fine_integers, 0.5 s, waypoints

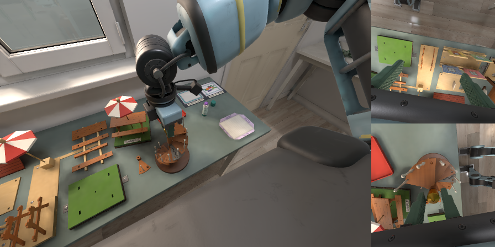R 422 -85 198, 0 0 -100, -100 -8 0, 30. L 324 389 290, 0 0 -100, 0 100 0, 110. Base. Head -26 51. Camera 183 -33 522, 56 -27 -78, -43 -90 0
42155,-8537,19816,-23106,21220,-24,3026,32379,38889,29039,-23,31380,-4,11000,0,0,0,-4469,8963

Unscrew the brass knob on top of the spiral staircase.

42149,-8558,19771,-22902,21452,-25,1226,32363,38882,29034,-21,31373,-4,11000,-6,-9,0,-4464,8963
